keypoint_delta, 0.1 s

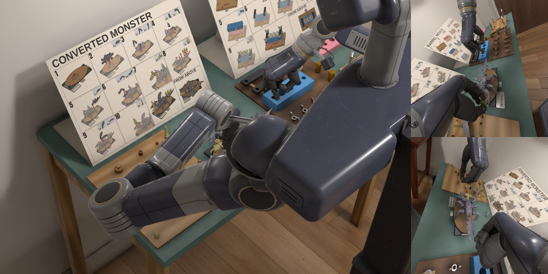R 207 1230 1294, 0 100 0, -98 0 -20, 0, tips 21 44 80, 18 47 124, 6 43 74, -10 40 66, -22 39 59. L 71 1219 1119, -1 100 -2, -26 -2 -96, 6, tips 15 -35 124, 24 -57 125, 6 -55 126, -10 -41 59, -21 -41 54. Base. Camera 1345, 1 73 68, 100 -1 0

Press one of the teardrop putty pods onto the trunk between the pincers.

R500500501501501500501501500t500500500i500500500m500500500r500500500l501500500 L509501555504500507495499496t500495499i499503499m500502499r500500500l500500500 B500500500
